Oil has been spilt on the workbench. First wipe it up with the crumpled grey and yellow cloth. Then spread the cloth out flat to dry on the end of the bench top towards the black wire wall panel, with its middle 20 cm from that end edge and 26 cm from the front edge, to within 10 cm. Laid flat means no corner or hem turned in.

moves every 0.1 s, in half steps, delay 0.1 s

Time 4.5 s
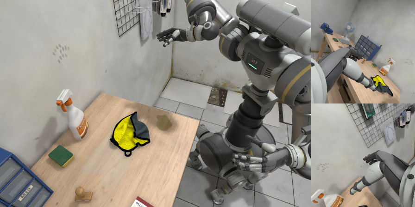C545 R504596443411538475475506597081t513490603i518589604m503590605r489590602l476588586e539559504 L562625327426524563566508574081t513510603i518411604m503411605r489410602l476412586e646683343

hold
Lt506497501i500497499m500499500
Lt531478501i501492497m500492499r500497499
Lt549452489i503479488m500481496r499489496l498496498
Lt544430472i504473481m500470487r497477487l495492494
Lt512423460i504476481m500471483r496474483l492487488
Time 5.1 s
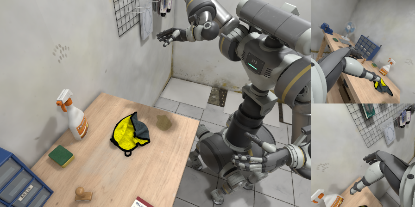C545 R504596443411538475475506597081t513490603i518589604m503590605r489590602l476588586e539559504 L563625327426524563566508574078t541493604i519403601m503402605r489406601l476412585e646683343

Lt490444467i502486486m500483489l492488488
Li501495494m500492493l494489489
Lm500495496r499495495l497495494
Lt493496499i500500499
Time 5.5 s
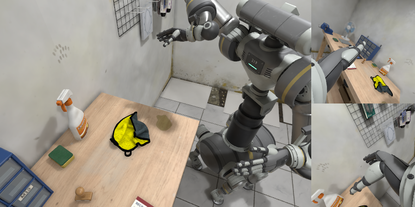C545 R504596443411538475475506597081t513490603i518589604m503590605r489590602l476588586e539559504 L563625327426524563566508574027t554418565i522381584m503375590r485381585l468400576e646683343

L477514514490508501500t495498500i500500499r500498498l499498497
L440538532473518503500m500499499l499498497
L415554544462526503500t498499500i500499499m501500500l499498497
L410558547459528503500t500499499i501496495
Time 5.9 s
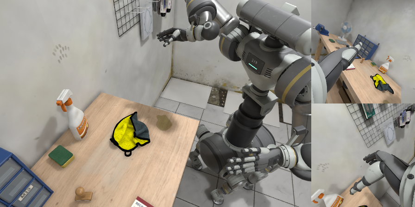C545 R504596443411538475475506597081t513490603i518589604m503590605r489590602l476588586e539559504 L557629330430529565571516569024t547414563i522383586m503371586r485378582l467398574e645683343

L411558548459528503500
L412556550460528505500e451500492
L411556548460528505500e444496493
L409558550459528503500t501500500e441492490
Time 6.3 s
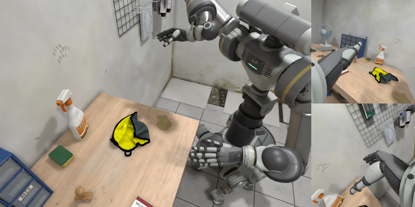C545 R504596443411538475475506597081t513490603i518589604m503590605r489590602l476588586e539559504 L538641341443547568582535544024t547413563i522382584m504371586r485378582l467399574e636683342

L412558550457528504500e438488487
L412558550457528504500e432488490
L409558550459528503500t498499500
L411556551460526505500t497499500
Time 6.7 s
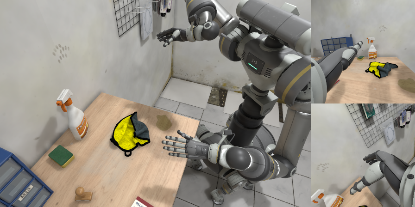C545 R504596443411538475475506597081t513490603i518589604m503590605r489590602l476588586e539559504 L519655352456566561587547513024t548413562i522382584m504371586r485378582l467399574e622681340

L412556550460526505500
L412556550459528503500t499500500
L411556551459528503500t501500500
L412558553460528505500
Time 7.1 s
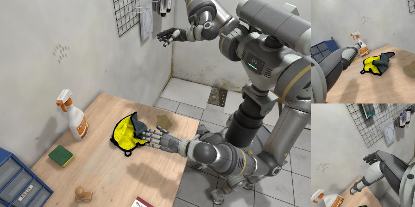C545 R504596443411538475475506597081t513490603i518589604m503590605r489590602l476588586e539559504 L500668362465581547585548480023t545412562i522382584m504371586r485378582l467398574e605676340

L414558554459528506500
L414556554459528506500i500498497e413450522
L437542538470520503500e435456512
L473518515486508502500
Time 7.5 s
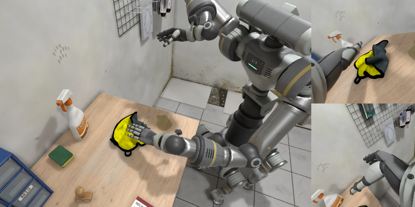C545 R504596443411538475475506597081t513490603i518589604m503590605r489590602l476588586e539559504 L482681374470591528575540448024t547413562i522382584m504371586r485378582l467398574e586668344

hold
L501498499
hold
L500518500
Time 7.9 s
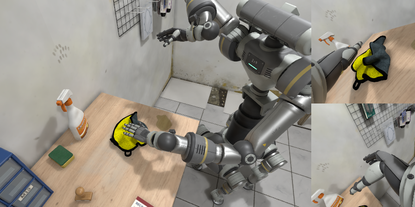C545 R504596443411538475475506597081t513490603i518589604m503590605r489590602l476588586e539559504 L478683375470593523573538443024t547413562i522382584m504371586r485378582l467398574e583665345

L500542500
L500556500501500499500
L499560499
L499560499
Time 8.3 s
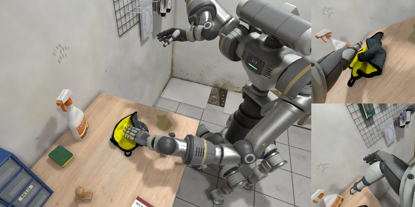C545 R504596443411538475475506597081t513490603i518589604m503590605r489590602l476588586e539559504 L478690375470593523573538443024t547413562i522382584m504371586r485378582l467398574e584667347

L501560499500498500500
L501544499
L500520500
hold
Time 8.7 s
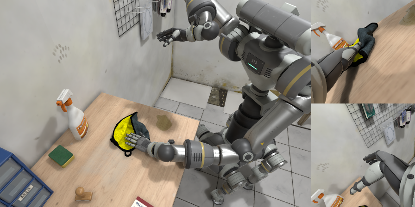C545 R504596443411538475475506597081t513490603i518589604m503590605r489590602l476588586e539559504 L478702375470593523574538444024t547413562i522382584m504371586r485378582l467398574e584669350

L500504500i500497496
L500510500i500497495
L500512500i500497495
L500510500499500499500i500499497
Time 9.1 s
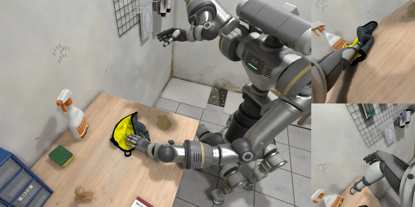C545 R504596443411538475475506597081t513490603i518589604m503590605r489590602l476588586e539559504 L478703375470592523574538444024t547412562i522381583m504371586r485378582l467398574e584669350

Li500499496
L500506500i500499496l500498497
Lt500501502i500498495m499500500
Li500499498m499501500
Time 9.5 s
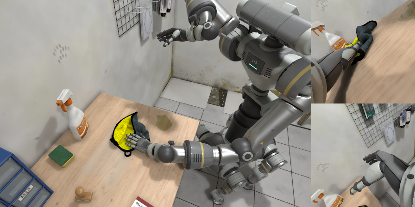C545 R504596443411538475475506597081t513490603i518589604m503590605r489590602l476588586e539559504 L478704375470592523574538444025t547412561i522380580m504370585r485378582l467398573e584669350

Lt499501502i500499500
Lt500502502i500499501m500501499
L513506505t500501502i500500502
L545508513i500502503
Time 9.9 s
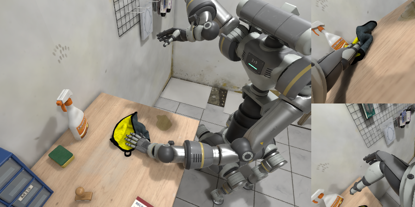C545 R504596443411538475475506597081t513490603i518589604m503590605r489590602l476588586e539559504 L478704375470592524574538444026t547412562i522377578m503371585r485378582l467398573e584669350

L573508522m500501502
L586508526i500502502m500502503
L587510528t502502502i500502502
L587512528m501500501
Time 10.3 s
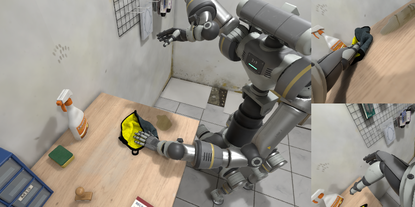C545 R504596443411538475475506597081t513490603i518589604m503590605r489590602l476588586e539559504 L490704379470592523574538445024t545412562i522379581m503371585r485378582l467398573e596676347

L587512528t503503502i501501501m501500501
L588512527
L588512527t504504503
L587512528t505504503m500502502r500501501
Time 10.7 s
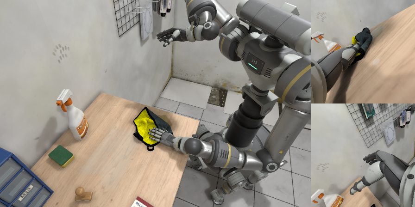C545 R504596443411538475475506597081t513490603i518589604m503590605r489590602l476588586e539559504 L508704384469592524574539445024t544412562i522379581m504370584r485378581l467397572e613682345

L585512529t504503503l500499499
L584512531t505503503i501501502
L574512537m501502503
L551512554t505504503l499499498
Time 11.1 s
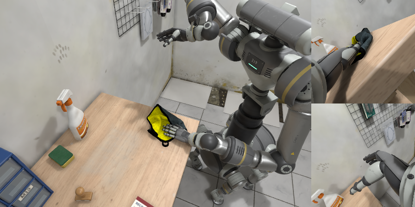C545 R504596443411538475475506597081t513490603i518589604m503590605r489590602l476588586e539559504 L526704390469592524574539445025t545412562i522379581m503371585r485378581l467397572e629685345

L519512567t505504503i501501501
L483512569i501500500r501501501
L453512558l500499499
L434512538i500501501l500499499
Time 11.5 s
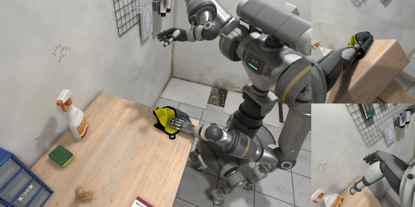C545 R505596443411538475475506597081t513490603i518589604m503590605r489590602l476588586e539559504 L530704402469592525574539445026t548413562i523379581m504371585r485378582l466397572e632688353

L430512508i499501500
L444512473t499502504l500499498
L470512445t496501504i499501500m499502502
L508512429t494500504i499501501m498502501r499501501
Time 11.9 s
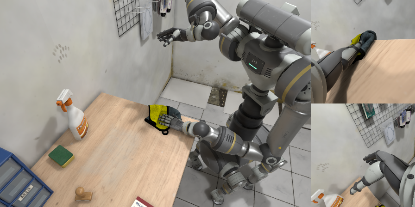C545 R504596443411538475475506597081t513490603i518589604m503590605r489590602l476588586e539559504 L517704405470592525573539444027t553415562i523380581m505371586r486378582l466396571e619687355

L539512433t494500504l500499499
L564512451t495500504l500499499
L571512479t496501504m499502502
L565512516l500499498
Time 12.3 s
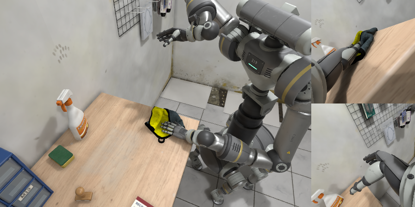C545 R504596443411538475475506597081t513490603i518589604m503590605r489590602l476588586e539559504 L523704393470592524574539444025t546413562i522380581m503371585r485378582l467397572e626685346

L543512545
L508512564t504503503
L473512567t506504503m501502502r501500501l499499499
L445512555t506504502
